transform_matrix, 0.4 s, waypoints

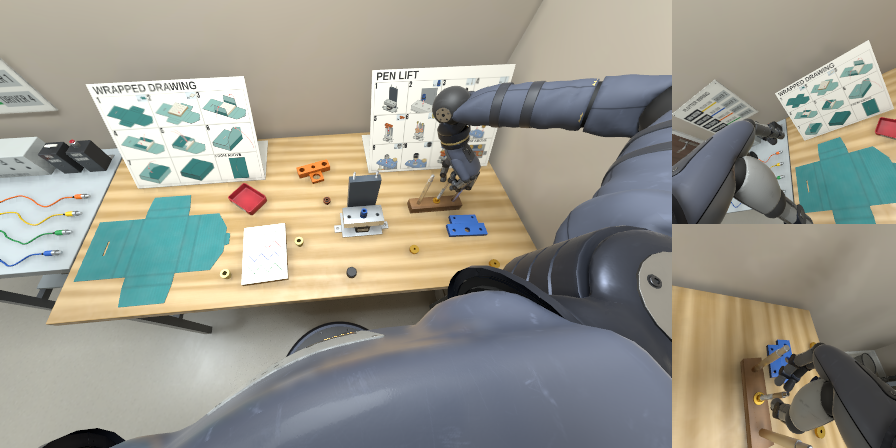R 398 -470 123, 12 7 -99, -81 -57 -14, 16, tips 16 33 123, 23 64 125, 6 64 124, -10 40 64, -21 39 58. L 509 342 459, 0 0 -100, -100 0 0, 96, tips 15 12 123, 23 -106 124, 6 -106 125, -10 -40 66, -21 -39 59. Base. Head -21 61. Camera 112 -24 644, 46 -18 -87, -36 -93 0
right matrix: 0.574 -0.811 0.116 0.398 -0.819 -0.569 0.073 -0.470 0.007 -0.137 -0.991 0.123; gripper: 0.016; thumb: 0.016 0.033 0.123; index: 0.023 0.064 0.125; middle: 0.006 0.064 0.124; ring: -0.010 0.040 0.064; little: -0.021 0.039 0.058
left matrix: 0.000 -1.000 -0.001 0.509 -1.000 0.000 0.000 0.342 0.000 0.001 -1.000 0.459; gripper: 0.096; thumb: 0.015 0.012 0.123; index: 0.023 -0.106 0.124; middle: 0.006 -0.106 0.125; ring: -0.010 -0.040 0.066; little: -0.021 -0.039 0.059
base: 0.000 0.000 0.000
head: -0.372 1.058

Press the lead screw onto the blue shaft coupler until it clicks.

right matrix: 0.573 -0.811 0.118 0.398 -0.819 -0.568 0.073 -0.470 0.008 -0.139 -0.990 0.122; gripper: 0.021; thumb: 0.015 0.030 0.124; index: 0.022 0.064 0.126; middle: 0.006 0.063 0.125; ring: -0.010 0.040 0.066; little: -0.021 0.039 0.060
left matrix: 0.001 -1.000 0.000 0.508 -1.000 -0.001 0.000 0.342 0.000 0.000 -1.000 0.458; middle: 0.005 -0.106 0.125; ring: -0.010 -0.040 0.067; little: -0.021 -0.039 0.060
head: -0.370 1.057
